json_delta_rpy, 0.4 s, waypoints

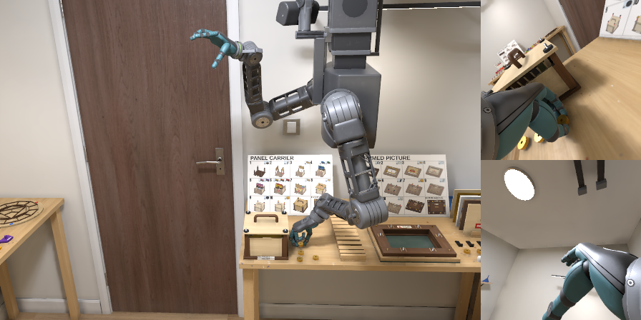R 503 91 834, 53 77 -34, 48 6 88, 96, tips 15 -12 123, 21 106 124, 4 106 125, -13 107 122. L 153 0 17, 1 0 -100, -100 -4 -1, 16, tips 15 -33 123, 24 -63 125, 6 -64 125, -10 -41 59. Base. Camera 210 1599 992, 11 -93 -35, -99 -11 -3

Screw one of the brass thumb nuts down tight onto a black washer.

{"right": {"position": {"x": 0.0, "y": 0.0, "z": 0.5}, "rotation": {"roll": -0.1, "pitch": -0.5, "yaw": -0.3}, "thumb": {"thumb_x": -0.1, "thumb_y": 0.1, "thumb_z": 0.0}}, "left": {"position": {"x": -11.0, "y": 8.8, "z": 40.0}, "rotation": {"roll": 0.1, "pitch": 0.1, "yaw": -0.9}, "grip": 0.00, "thumb": {"thumb_x": 1.1, "thumb_y": -15.0, "thumb_z": -5.1}, "index": {"index_x": -2.0, "index_y": 9.1, "index_z": -3.2}, "middle": {"middle_x": 0.0, "middle_y": 8.0, "middle_z": -3.0}, "ring": {"ring_x": 0.0, "ring_y": -1.6, "ring_z": -2.9}}, "base": {"forward": -0.4, "left": -0.1, "turn_left": 0.0}}
